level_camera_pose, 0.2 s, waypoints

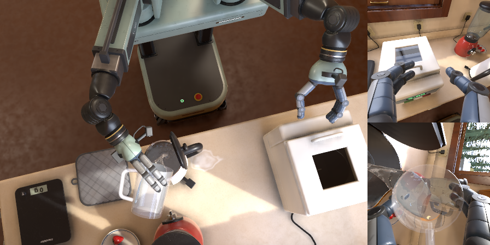R -81 911 29, 59 42 -69, 32 -91 -28, 86, tips 0 -54 145, 12 48 147, -12 51 146. L 358 847 198, -7 58 -82, -100 0 8, 62, tips 0 43 146, 12 -36 147, -12 -36 147. Camera 1192, 0 98 20, 100 0 0
R480728257559542431532409472086t500500500i500500500m500500500 L589712299493558418400500508062t500500500i500500500m500500500

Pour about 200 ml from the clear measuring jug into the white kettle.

R480727258558539429533409476071t500536496i500469496m500467496 L589712299493558418400500508053t500495500i500505500m500505500
